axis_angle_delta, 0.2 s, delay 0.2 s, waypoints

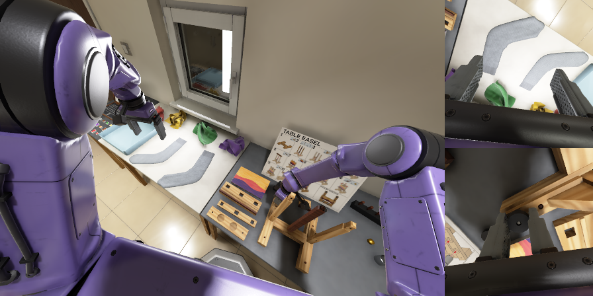R 459 -189 67, 1 1 -100, -81 58 0, 28. L 446 370 405, 0 0 -100, 0 100 0, 94. Base. Camera 125 18 788, 63 15 -76, 23 -97 0

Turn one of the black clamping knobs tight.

right position: 0.0 -0.1 0.1; rotation: 0.02 0.16 -0.99 2.3; gripper: 0.0
left position: 0.0 0.0 0.0
base: 0.0 0.0 0.0
